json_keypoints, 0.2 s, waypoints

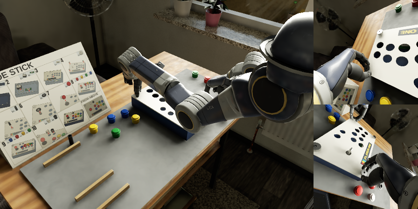R 356 -130 83, 0 0 -100, 100 -5 0, 16, tips 13 31 124, 24 62 126, 6 62 125, -10 43 56, -22 41 51. L 622 32 81, 0 1 -100, -71 71 1, 17, tips 16 -29 125, 24 -61 125, 7 -62 125, -10 -43 56, -22 -42 51. Base. Camera -35 630 715, 53 -58 -62, -73 -68 2
{"right": {"points": [356.6, -129.7, 203.3, 338.2, -129.0, 83.3, 374.6, -131.0, 83.3], "thumb": [13.3, 30.8, 123.9], "index": [23.9, 62.4, 125.6], "middle": [5.7, 62.1, 124.9], "ring": [-10.2, 43.2, 55.7], "little": [-21.9, 41.5, 50.9]}, "left": {"points": [622.2, 30.9, 201.0, 608.8, 45.4, 81.1, 635.2, 19.1, 80.8], "thumb": [16.1, -29.5, 124.6], "index": [24.1, -61.3, 124.8], "middle": [6.7, -62.1, 125.2], "ring": [-10.0, -43.1, 55.9], "little": [-21.6, -41.5, 50.8]}, "base": [0.0, 0.0, 0.000]}

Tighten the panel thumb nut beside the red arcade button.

{"right": {"points": [356.8, -129.7, 203.4, 337.7, -129.4, 83.5, 375.6, -129.9, 83.4], "thumb": [13.3, 28.8, 123.9], "index": [23.9, 63.4, 125.6], "middle": [5.7, 63.1, 124.9], "ring": [-9.7, 42.3, 56.2], "little": [-21.1, 40.6, 51.8]}, "left": {"points": [623.7, 31.8, 202.8, 609.1, 45.0, 82.8, 637.7, 18.5, 82.8], "thumb": [17.1, -28.5, 123.6], "index": [23.2, -63.3, 124.8], "middle": [6.7, -64.1, 125.2], "ring": [-10.1, -43.4, 55.7], "little": [-21.1, -41.1, 51.3]}, "base": [-0.2, 0.2, 0.000]}
